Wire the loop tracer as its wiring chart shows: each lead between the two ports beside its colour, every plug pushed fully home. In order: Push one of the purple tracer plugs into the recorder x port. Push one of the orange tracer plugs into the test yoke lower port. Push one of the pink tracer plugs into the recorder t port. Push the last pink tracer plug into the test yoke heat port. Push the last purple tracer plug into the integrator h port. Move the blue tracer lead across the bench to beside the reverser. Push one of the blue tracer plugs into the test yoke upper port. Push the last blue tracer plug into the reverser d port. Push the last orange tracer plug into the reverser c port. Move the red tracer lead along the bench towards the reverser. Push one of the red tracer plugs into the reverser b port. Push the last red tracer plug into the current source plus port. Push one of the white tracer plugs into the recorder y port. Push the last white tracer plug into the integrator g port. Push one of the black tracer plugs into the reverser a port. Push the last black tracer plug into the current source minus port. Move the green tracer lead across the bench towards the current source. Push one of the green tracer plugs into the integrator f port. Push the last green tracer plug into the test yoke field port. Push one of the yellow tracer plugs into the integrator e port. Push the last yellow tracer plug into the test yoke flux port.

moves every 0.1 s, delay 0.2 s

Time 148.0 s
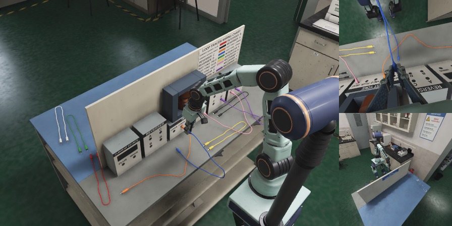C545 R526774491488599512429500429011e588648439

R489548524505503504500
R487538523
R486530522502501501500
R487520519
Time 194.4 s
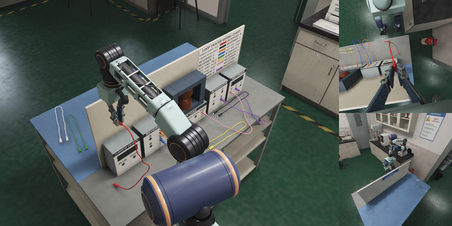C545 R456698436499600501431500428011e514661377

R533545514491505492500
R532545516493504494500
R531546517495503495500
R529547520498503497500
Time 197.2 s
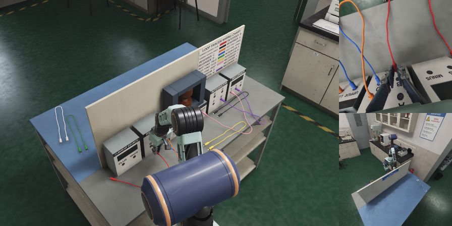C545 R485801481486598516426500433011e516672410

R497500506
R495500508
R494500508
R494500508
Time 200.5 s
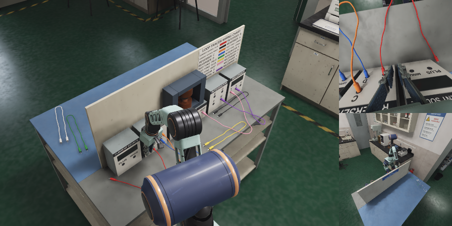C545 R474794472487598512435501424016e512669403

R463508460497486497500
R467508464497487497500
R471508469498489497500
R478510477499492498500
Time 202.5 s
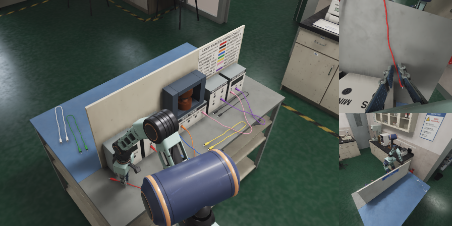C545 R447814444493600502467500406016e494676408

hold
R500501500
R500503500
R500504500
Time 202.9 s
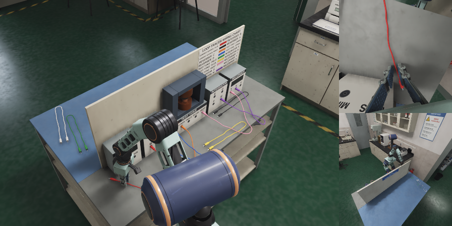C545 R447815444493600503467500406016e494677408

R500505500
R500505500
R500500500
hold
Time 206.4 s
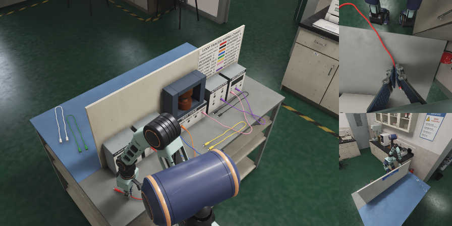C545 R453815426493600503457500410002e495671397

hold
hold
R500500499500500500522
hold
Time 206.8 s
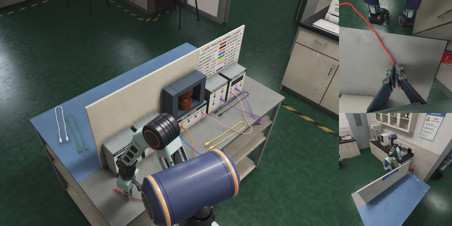C545 R453816425493600503456500410002e495671397

hold
hold
R500497501
R500487500
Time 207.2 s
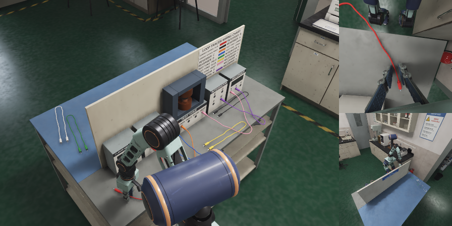C545 R453816425493600503456500410025e495671397

R497476501
R487471507502501503500
R477472514503502505500
R471477518503502506500
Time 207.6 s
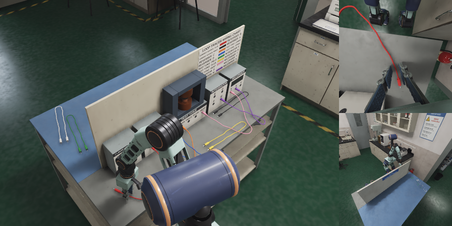C545 R453810425493600503456500410025e498668394

R471486517503502506500
R479501512502502505500
R489511506
R496509503
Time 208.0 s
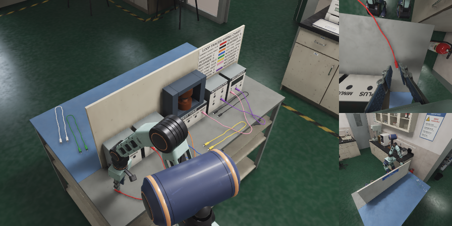C545 R442801432485599508454500411025e500667391

R499503501
hold
hold
R500506500
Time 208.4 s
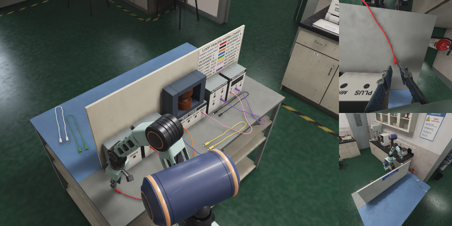C545 R439804434483598509453500412025e498669394

R500513500500501500500
R500518500500502500500
R500519499
R500518500
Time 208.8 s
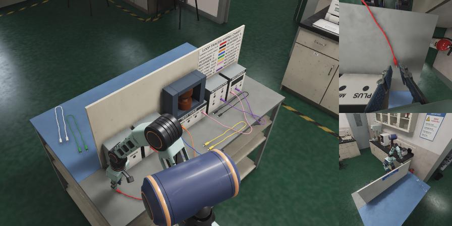C545 R439807434483598509452500412025e496670396

R500515500
R500512500
R500509500
R500506500
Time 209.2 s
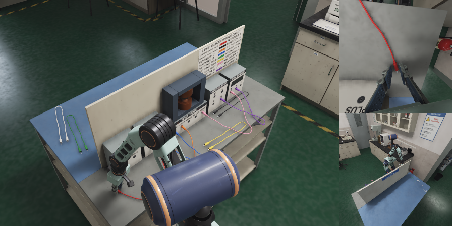C545 R439814434484598509451500413025e491673399

hold
hold
R500504500500500500490
R500504500500500500490
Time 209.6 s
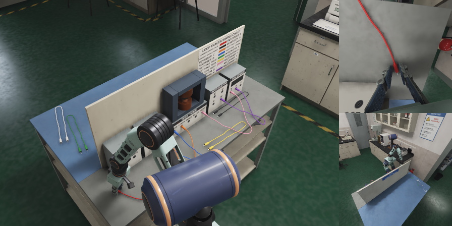C545 R439816433484598509451500413025e490674400

R500504500500500500490
R500503501500500500492
R500503501500500501493
R500503501500501501493
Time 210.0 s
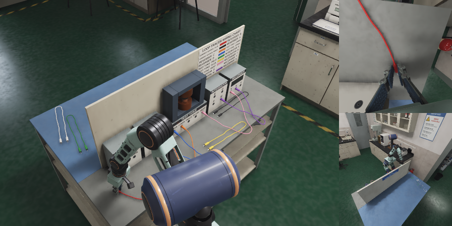C545 R439816433484598509451500413015e490674400

hold
R499503499500500499494
R499503499500500500494
R500503499500500500494
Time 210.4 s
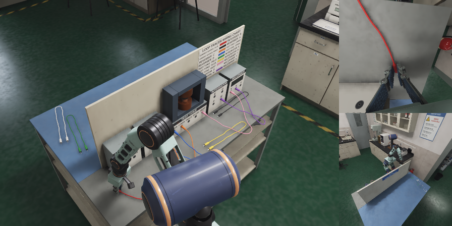C545 R439816434483598510451500413012e490674400

R500496499
R500485499
R505474503500502500500
R514468509500506500500
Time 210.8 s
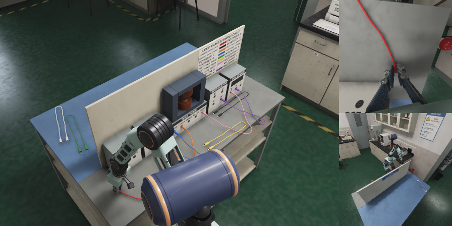C545 R439815433483598510451500413011e490674399

R524470516500511501500
R534477522500517501500
R532486525500517501500
R523492527501515500500
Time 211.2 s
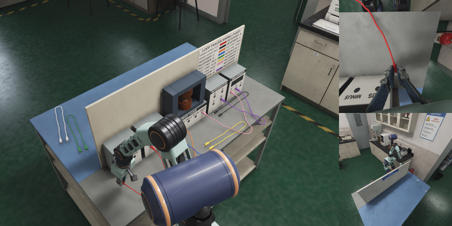C545 R446802438483598512440500420011e500668393

R510498526501510499500
R496504521500505500500
R491505514
R495503506
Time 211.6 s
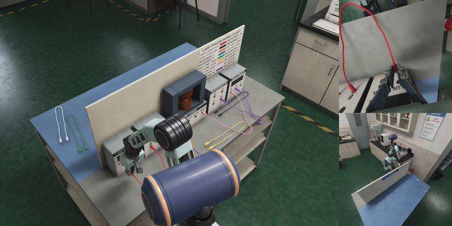C545 R454800449485598516426500433011e504666392

R499500501501500500500
hold
hold
R498500502
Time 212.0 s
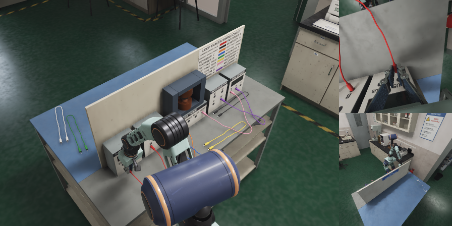C545 R452801452485598516426500433011e502668396

R496499505
R494499507
R494500507
R493500508
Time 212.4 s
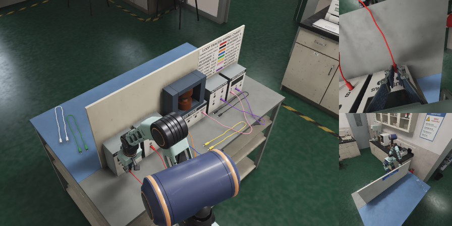C545 R451801453486598516426500433011e501668396

R493500507
R493500507
R493500508
R491500509
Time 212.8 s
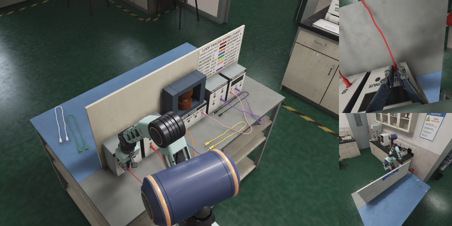C545 R449800456486598516426500433011e499670398

R491500509
R490500510
R491500509
R491500509
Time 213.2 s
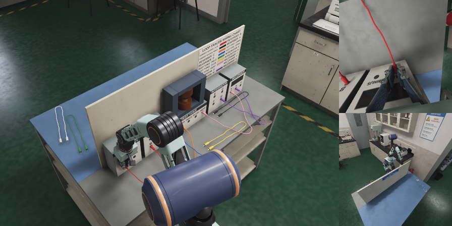C545 R447800458487598515426500433011e498671400

R492500509
R495500505
R498500502
R500500500
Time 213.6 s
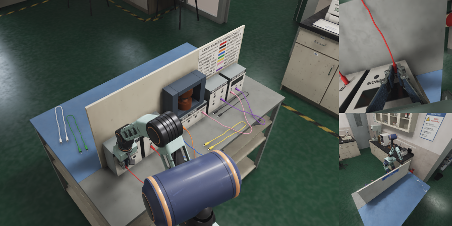C545 R447800458487598514426500433011e497672401

R501500499
hold
hold
R501500499500500500514
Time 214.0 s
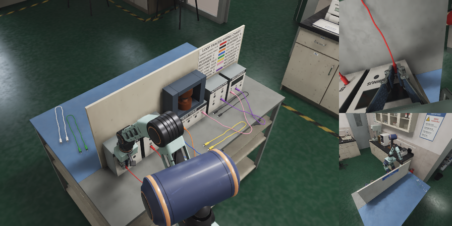C545 R447801458486598516426500433011e498671400

R501499499500500500513
hold
hold
R500499499
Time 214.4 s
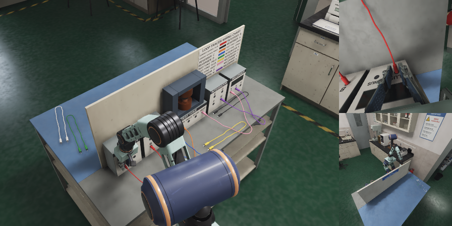C545 R447800458486598516426500433024e498671399

R501489497
R500479492501501501500
R491479479504502503503
R479486469507503505500
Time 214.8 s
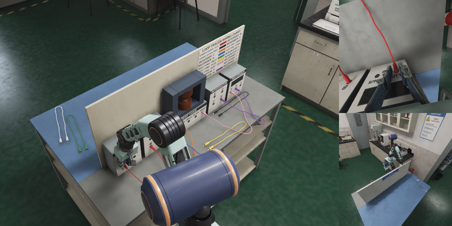C545 R447797457485598516425500433024e499670398

R465496471509504506500
R454503482510505507495
R447505500510505507500
R445503517509504507500
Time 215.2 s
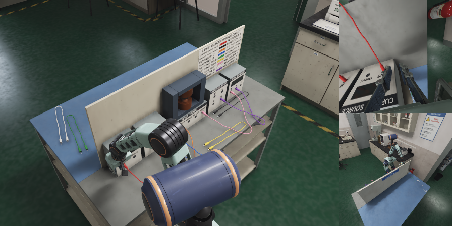C545 R436792446479594528422501437027e500666386

R449503527509504506500e459519501
R450504532509504506500e457523499
R449504533509504507500
R450504534510504507500
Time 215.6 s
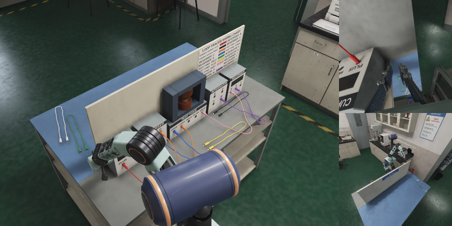C545 R413794453473587542418502443022e484671384

R451503537510504507500
R452504538510503506500
R456505539509503506500
R456506540509503506500
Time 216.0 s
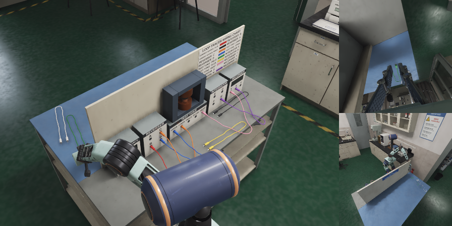C545 R392796468468578554415502448022e465684382

R457508541510503507500
R460509542510502507500
R465511545508501506500
R472513549505500505500
